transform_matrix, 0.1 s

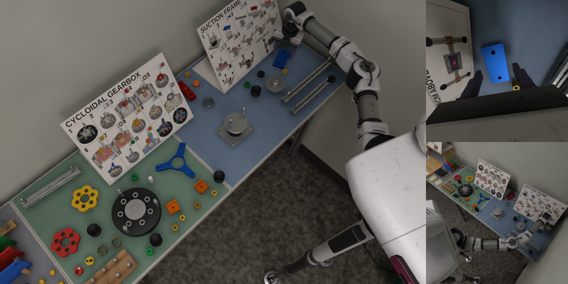R 910 -128 46, 0 0 -100, -74 -68 0, 66. Base. Camera 79 569 1227, 41 -19 -89, -39 -92 1
matrix: 0.675 -0.738 0.001 0.910 -0.738 -0.675 0.004 -0.128 -0.002 -0.004 -1.000 0.046; gripper: 0.066
base: 0.000 0.000 0.000

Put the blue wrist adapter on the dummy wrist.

matrix: 0.676 -0.737 0.001 0.910 -0.737 -0.675 0.005 -0.128 -0.003 -0.004 -1.000 0.034
